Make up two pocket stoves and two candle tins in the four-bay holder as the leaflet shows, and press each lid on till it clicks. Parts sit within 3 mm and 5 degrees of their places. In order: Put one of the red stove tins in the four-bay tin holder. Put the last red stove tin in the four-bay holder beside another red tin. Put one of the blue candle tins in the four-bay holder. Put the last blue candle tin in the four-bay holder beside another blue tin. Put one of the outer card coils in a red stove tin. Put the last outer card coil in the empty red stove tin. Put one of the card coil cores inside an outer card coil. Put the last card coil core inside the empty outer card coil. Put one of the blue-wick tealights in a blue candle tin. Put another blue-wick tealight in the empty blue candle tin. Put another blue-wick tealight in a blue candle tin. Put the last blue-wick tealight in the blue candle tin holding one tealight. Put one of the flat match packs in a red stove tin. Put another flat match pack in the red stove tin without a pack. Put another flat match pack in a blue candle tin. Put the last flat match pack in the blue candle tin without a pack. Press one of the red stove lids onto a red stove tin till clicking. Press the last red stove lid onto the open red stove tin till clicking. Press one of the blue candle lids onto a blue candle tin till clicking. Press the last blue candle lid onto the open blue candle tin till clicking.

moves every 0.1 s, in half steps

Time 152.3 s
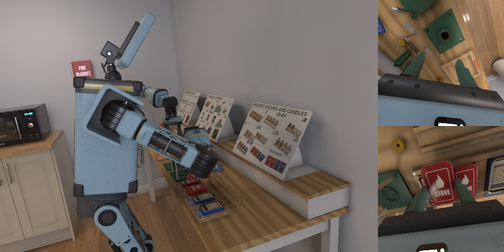C513 R496631532500600500531500405059e502582457 L468602616500600500411500545067e408525661

R458518526
R484520512
R495514503
hold
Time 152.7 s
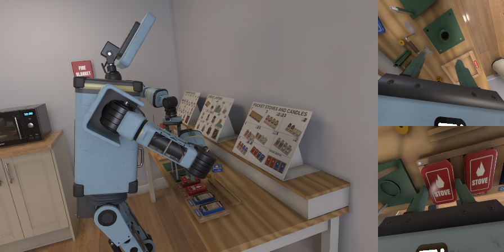C513 R488635537500600500531500405059e501584461 L468602616501600500411500545067e408525661

hold
hold
R502506501500498500500
R503514499
R500520500
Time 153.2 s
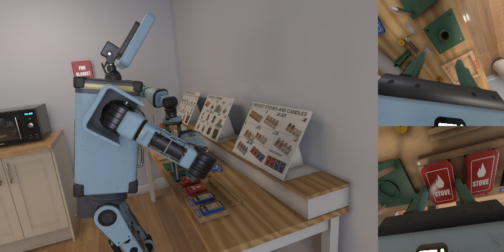C513 R488636537500600500532500405059e501585461 L468602616501600500411501545067e408525661

R500520500
R500514500
R500508500
hold
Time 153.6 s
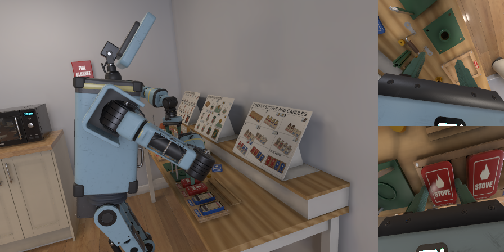C513 R488639537500600500532500405059e500586461 L468602616501600500411501545067e408525661

hold
R500508500
R500514500
R500518500
R500522500
R500524500
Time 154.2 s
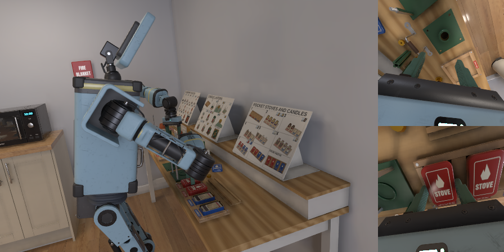C513 R488639537500600500532500405059e500586461 L468602616501600500411500545067e408525661

R501520498
R501512498
R501504498500500500510
R502502501500500500509
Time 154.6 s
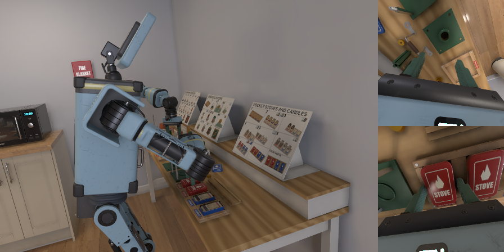C513 R488640537500600500532500405068e500586461 L468602616500600500411500545067e408525661

hold
R500496500
hold
hold
hold
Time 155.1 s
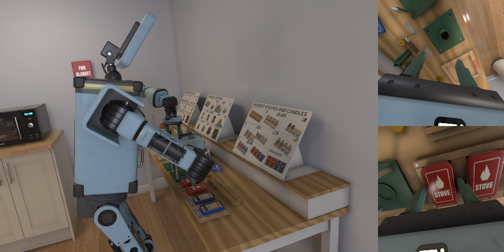C513 R489639537500600500532500405068e500586461 L468602616501600500411501545067e408525661

R500484500 L495506517
R504466495 L485512539
R522450471 L476520570503500499500
R541444444 L468528595503500497500
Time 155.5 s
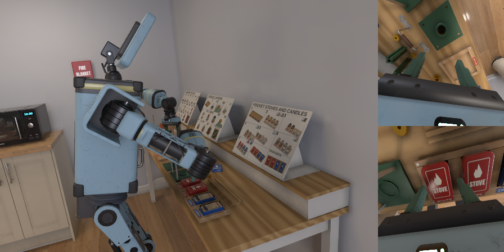C513 R490633534500600500532500405068e502584458 L465604624501600501411500545067e401527662

R558448424 L463534608505500497500
R563456415e513454414 L462534612505500497500
R566462412e507452412 L462534612505500497500
R565464414e498454415 L461534614
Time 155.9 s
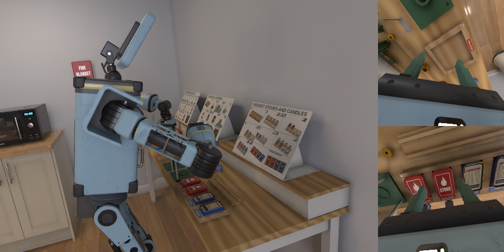C513 R504622517500600500532500405068e505574440 L456611648503600504411501545067e382534662

R565466414e492458420 L460536613504500499500
R565466416e488458425 L461534614505500497500
R556470423e487464437 L461536614507500498500
R547474437e488468452 L463534614
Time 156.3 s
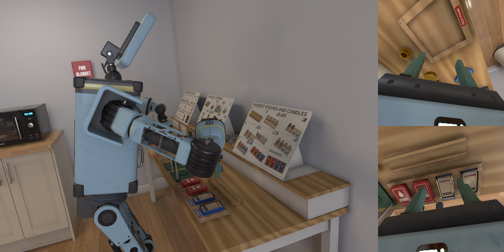C513 R516616501500600500532500405068e503565424 L448618670504600506411501545067e373537660

R532484458 L461534614505500497500
R521490475 L463534614505500497500
R510494488 L464536612505500497500
L465540609505500497500
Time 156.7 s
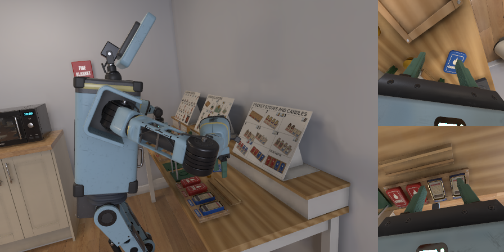C513 R522612493500600500532500405068e501562419 L438627697505599509411500545067e373538661

L471544591505500497500
L477544570505500497500
L487536542
L494528519e518514502
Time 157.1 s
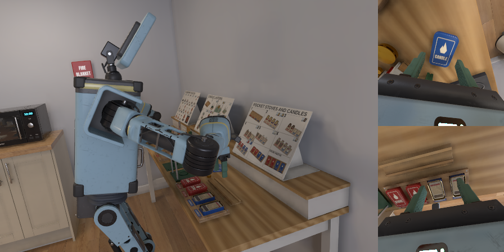C513 R523612493500600500532500405068e501562419 L433635712506599512411500545067e381539662

L500516506502500501500
L500506500
hold
hold
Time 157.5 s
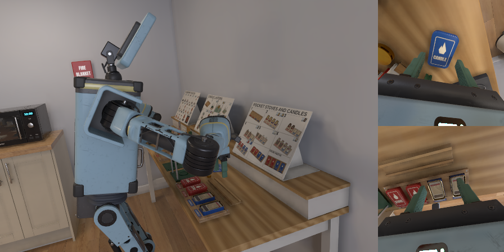C513 R523612493500600500532500405068e501562419 L433637713506599512411500545067e382540662

L501516498500502500500
L499530496
L499534497500502500500
L498528499
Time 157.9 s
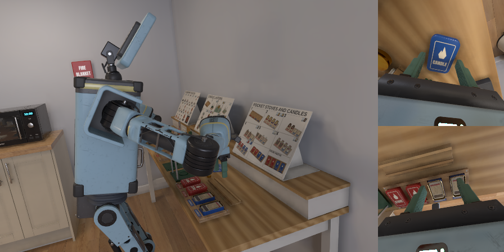C513 R523612493500600500532500405068e501562419 L433642713506599512411500546067e385542662

L500518500
L500508500
hold
hold
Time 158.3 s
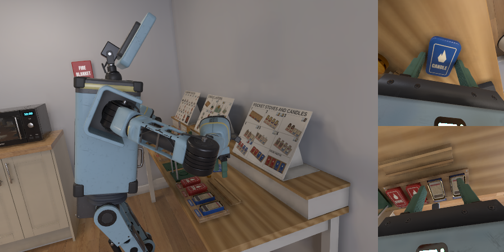C513 R523612493500600500532500405068e501562419 L433645713506599512412500547067e386543662

L500500500500500500484
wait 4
L500500500500500500490
hold
hold
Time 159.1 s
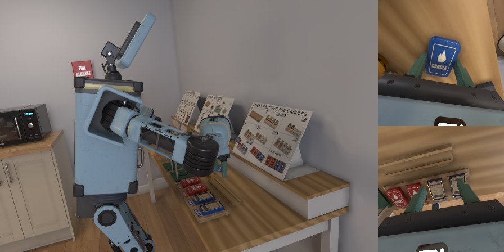C513 R523612493500600500532500405068e501562419 L433645713506599512412500547059e386543662

L500482500
L502460494
L509434471498494499500
L516420444498486499500
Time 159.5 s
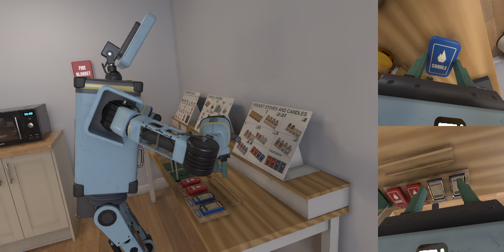C513 R523612493500600500532500405068e501562419 L434637710506599512411500545059e380540662

L523432415496474499500
L530454394494464500500
L533468383494458500500
L535472379494458500500
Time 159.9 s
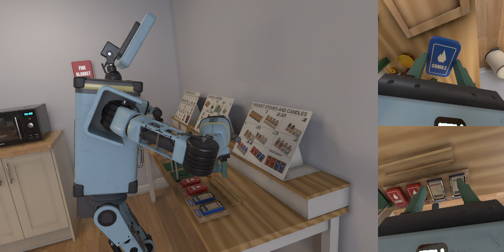C513 R523612493500600500532500405068e501562419 L440625689505599511403502522059e371538660

L533474378494458500500
L535476379493458502500
L535476377495458503500
L535476379496458501500
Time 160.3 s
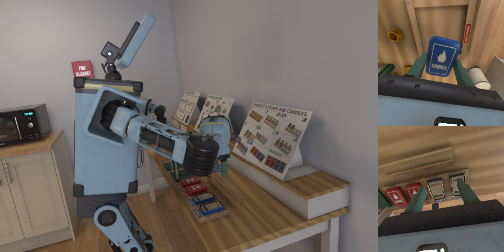C513 R523612493500600500532500405068e501562419 L448620664502600509400503491059e374538661

L535474379496458501500
L534474381495458503500e568492509
L534474381495458503500
L534474381497458501500
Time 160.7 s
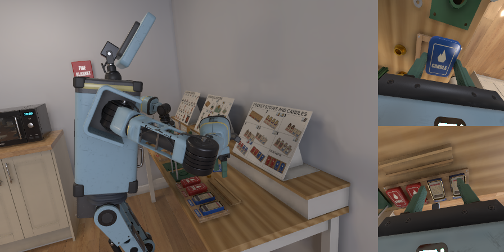C513 R523612493500600500532500405068e501562419 L456613638500600506408502461059e387536663

L532476380497458503500
L534474381497458501500
R500500500 L534474381497458501500e613488482
L533474383497458503500e619486471
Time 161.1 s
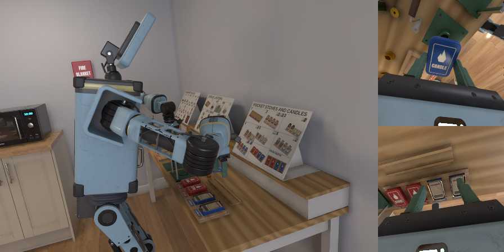C513 R523612493500600500532500405068e501562419 L463608612497600504424500435059e410535661

L535472383499456504500e620490461
L536474381499456502500e619494450
L536474381499458502500e614492440
L533474383499458504500e608492432
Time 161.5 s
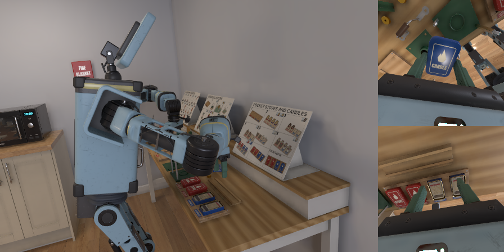C513 R523612493500600500532500405068e501562419 L470603589494600503446499416059e436533651

L533474383499458502500e600492423
L534474381499458502500e592492416
L536474381499458502500e584492407
L535484383499458504500e575496404
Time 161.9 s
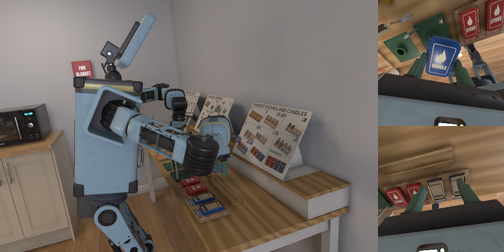C513 R523612493500600500532500405068e501562419 L479597561491600500478498402059e457531633

L530518394501458504500
L526554414501458504500
L515592448501458503500
L506614481501460503500
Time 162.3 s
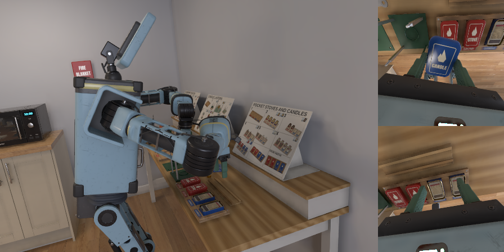C513 R523613493500600500532500405068e501562419 L485604543488599498505499400059e468538616

L501610498501466503500
L499592504501472503500e493552496
L499564504500480500500e494532498
L497540501500490500500
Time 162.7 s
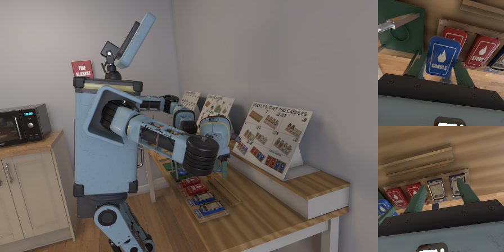C513 R523612493500600500532500405068e501562419 L485626542487599496530500405059e468550614

L497520501
hold
hold
hold
B500499500
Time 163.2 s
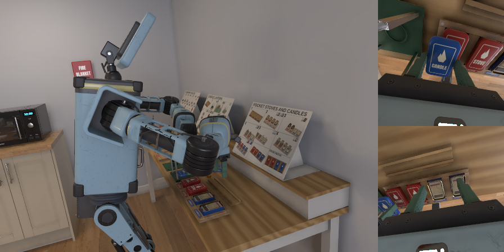C513 R523612493500600500532500405068e501562419 L485629542487599496531500405059e467551614

B500497500
B500492500
B500486500
B500481500
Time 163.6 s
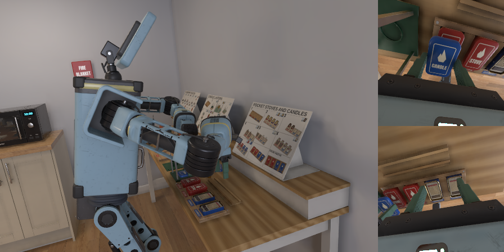C513 R524612489500600500532500405068e502562416 L486629538487599496531500405059e468551611

B500476500
B501472500
B501469500
B500467500
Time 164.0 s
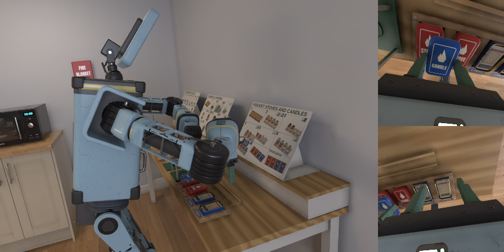C513 R528612478500600500532500405068e506562405 L490629526487599496531500405059e472551600

B500465500
B500464500
B500463500
B500464499
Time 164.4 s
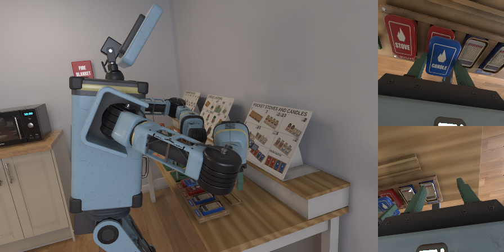C513 R532612464500600500532500405068e511562390 L495629513487599496531500405059e477551585

B501467499
B501470500
B500473500
B500477500
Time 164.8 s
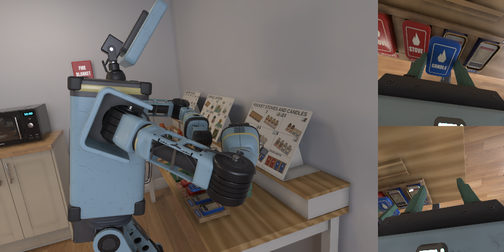C513 R538613450500600500532500405068e516562378 L500629499487599496531500405059e482551573

B500482500
B500487500
B500492500
hold
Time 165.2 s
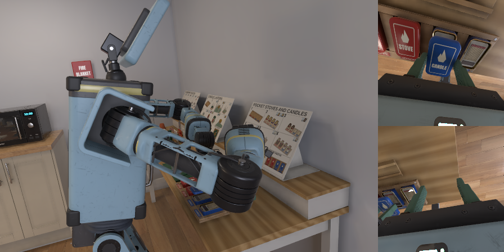C513 R539613445500600500532500405068e518562372 L501629494487599496531500405059e484551567

hold
hold
hold
hold
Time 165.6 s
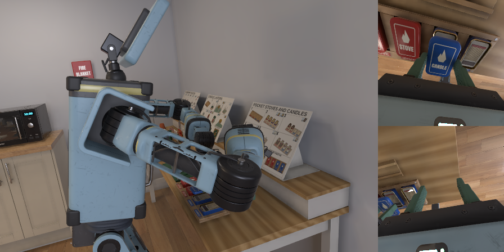C513 R539612446500600500532500405068e518562372 L501629495487599496531500405059e484551567

L503512499
L506524500
L506528502
L504522501500498500500
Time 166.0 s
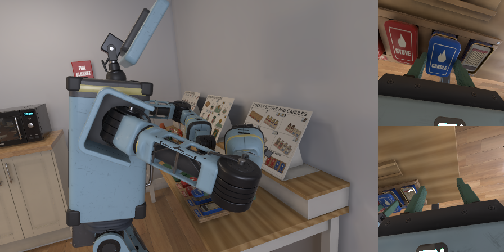C513 R539612446500600500532500405068e518562372 L502633495487599496531500405059e484554566

L502512501
hold
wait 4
L499500502
hold
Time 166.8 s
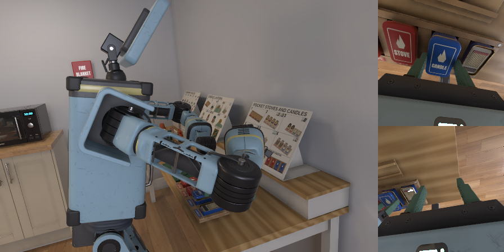C513 R539612446500600500532500405068e518562372 L502634495487599496532500405059e484554566

hold
hold
L498508499
L498516499
L498522499
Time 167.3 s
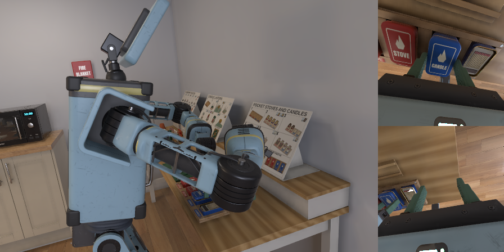C513 R539612446500600500532500405068e518562372 L502636495487599496532500405059e483556566

L500522500
L500514500
L500506500
L500504500
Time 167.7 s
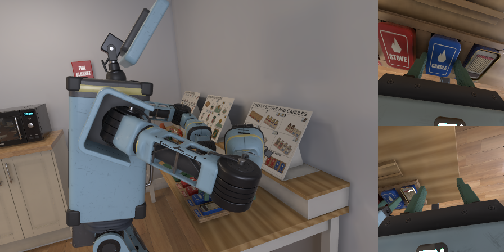C513 R539612446500600500532500405068e518562372 L502639495487599496532500405059e483557565

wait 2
L500508500
L500514500
L500518500
L499522502
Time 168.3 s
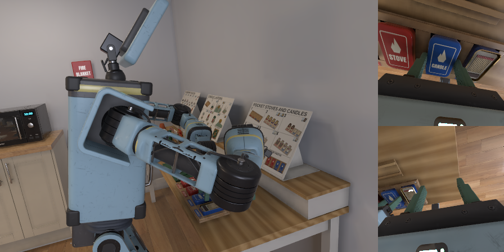C513 R539612446500600500532500405068e518562372 L502639495487599496532500405059e483558565

L500522500
hold
L500514500
L499506502498500499510
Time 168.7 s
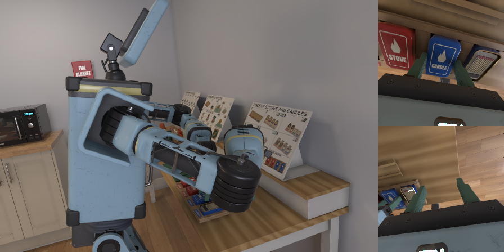C513 R539613446500600500532500405068e518562372 L502639495487599496532500405061e483558565

L499504502498500499509
L500498500
hold
hold
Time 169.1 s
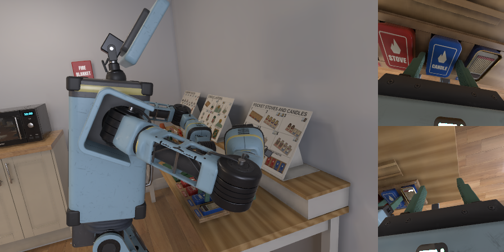C513 R539612446500600500532500405068e518562372 L502640495487599495532500405068e483558565

hold
hold
L500480500
L503462509502496501500e503472511
L515460547504480499500e492464539
